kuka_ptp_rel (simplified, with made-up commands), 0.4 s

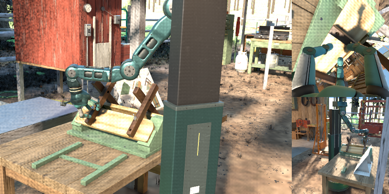R joints -65 28 65 -2 -100 119, 328 311 140, 37 -61 -70, 46 -54 71, 44, tips 0 -31 153, 24 14 151, -27 15 152. Torso joints 799. Base. Camera -1286 780 641, 88 -42 -25, -42 -91 4

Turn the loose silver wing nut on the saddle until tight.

PTP_REL {A1 3.75, A2 -1.13, A3 3.45, A4 -0.35, A5 -3.01, A6 -4.70}
GRIP(45.0)
SET_index({index_x 0.9, index_y 0.9, index_z 0.7})
